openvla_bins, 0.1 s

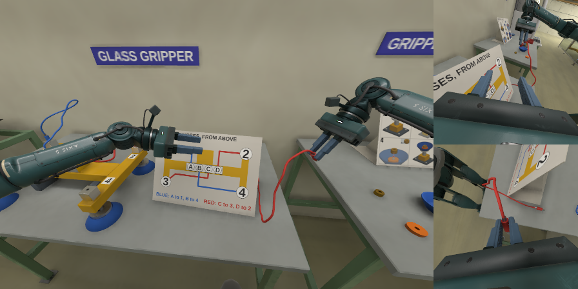R 305 29 447, -53 79 30, -29 -51 81, 15. L -60 1 457, 95 12 28, 18 52 -84, 56. Base. Camera 523, 0 -85 -52

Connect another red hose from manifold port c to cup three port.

127 125 118 127 139 146 0 128 128 128 128 128 128 129 128 128 128
